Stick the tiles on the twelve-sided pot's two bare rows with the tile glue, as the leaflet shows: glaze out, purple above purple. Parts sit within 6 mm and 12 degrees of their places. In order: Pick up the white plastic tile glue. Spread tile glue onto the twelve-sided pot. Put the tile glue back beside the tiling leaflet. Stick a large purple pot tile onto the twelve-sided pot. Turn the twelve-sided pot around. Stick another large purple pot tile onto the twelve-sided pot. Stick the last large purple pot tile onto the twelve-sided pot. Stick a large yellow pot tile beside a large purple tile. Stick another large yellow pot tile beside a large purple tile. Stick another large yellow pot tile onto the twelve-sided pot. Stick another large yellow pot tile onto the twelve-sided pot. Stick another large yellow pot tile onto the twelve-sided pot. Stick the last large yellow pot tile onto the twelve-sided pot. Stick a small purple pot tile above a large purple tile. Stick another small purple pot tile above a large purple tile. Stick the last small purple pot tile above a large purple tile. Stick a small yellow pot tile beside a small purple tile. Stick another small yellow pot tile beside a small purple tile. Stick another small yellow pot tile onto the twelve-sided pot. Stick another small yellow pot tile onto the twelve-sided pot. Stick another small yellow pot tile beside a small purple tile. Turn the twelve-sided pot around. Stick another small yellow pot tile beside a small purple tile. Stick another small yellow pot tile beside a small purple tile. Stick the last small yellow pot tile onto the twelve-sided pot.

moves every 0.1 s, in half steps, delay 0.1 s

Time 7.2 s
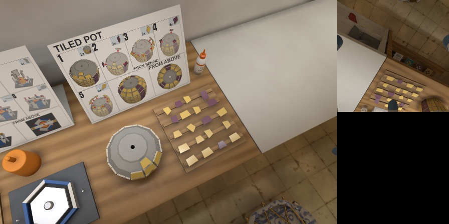C566 R620610262500600499409499459142t500418647i571541647m429541647e675536204

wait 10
B502502500
B508509501
B516518502
B524527502
B530534503
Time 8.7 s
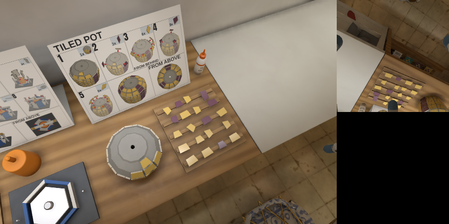C566 R613610264499600499409499458142t500418647i571541647m429541647e670536205

B535540504
B540544505
B543548505
B544549504
B543549504
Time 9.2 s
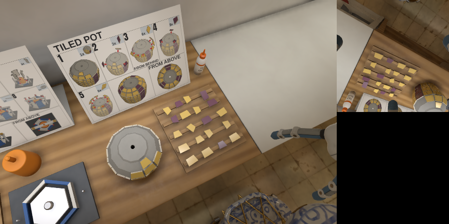C566 R586610271499600499410499457142t500418647i571541647m429541647e642536214

B541546505
B537542504
B532536503
B526529503
B519521502
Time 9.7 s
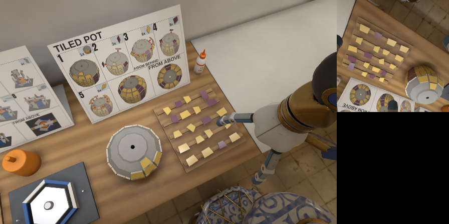C566 R553610279500600499410499456142t500418647i571541647m429541647e611536222

B511512501
hold
hold
hold
hold
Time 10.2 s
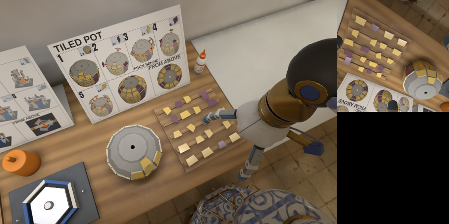C566 R547610281500600499410499455142t500418647i571541647m429541647e604536224

hold
hold
R500504516502502501500t500505500i496498500m504498500
R499510538503504502500t500510500i491495500m509495500
R497518567503506502500t500512500i490494500m510494500
R494524593508510502500t500510500i491495500m509495500
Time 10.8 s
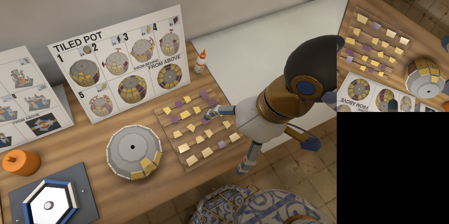C566 R547611283499600500410499456142t500421647i568540647m432540647e602536226

R494530609510512503500t500507500i491495500m509495500
R494532616510512503500t500505500i491495500m509495500
R495532619510512506500t500505500i491495500m509495500
R494532621510514506500t500506500i491495500m509495500
R494532621511514504500t500507500i491494500m509494500
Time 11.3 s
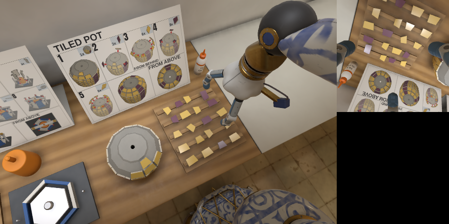C566 R545619313497600506406499466107t500436647i552530647m448530647e589540241

R492532620510512506500t500508500i491494500m509494500
R495532619512512507500t500508500i490494500m510494500
R495532619512512507500t500508500i490494500m510494500
R492532620512512507500t500508500i491495500m509495500
R492532620510512506500t500508500i495498500m505498500
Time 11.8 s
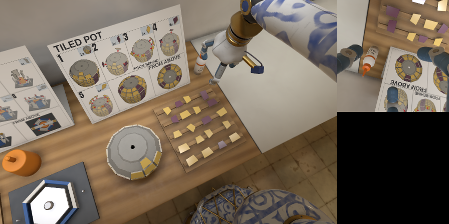C566 R544627345493599515403497477079t500447647i539522647m461522647e578552262

R494530613510512506500t500510500i497498500m503498500
R493528602509512508500t500503500i495497499m505497499
R494522577508508507500t500514497i480489494m520489494
R496514553507506504500t500504500i500500499m500500499
R499506527t500510498i494496498m506496498
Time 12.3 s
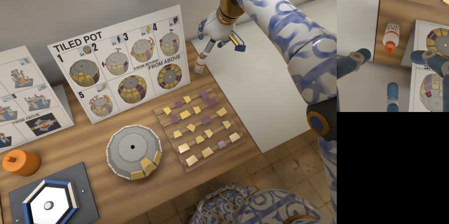C566 R542635373491597521401493487056t500458647i529516646m471516646e575573283

Rt500498501i510506502m490506502
hold
hold
Ri503502501m497502501
hold
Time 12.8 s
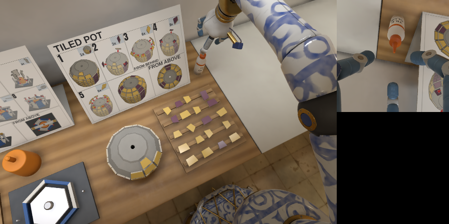C566 R542636376490597524401493488057t500463646i531518646m469518646e575576285

R497498501
hold
hold
hold
R501508498
R501520498
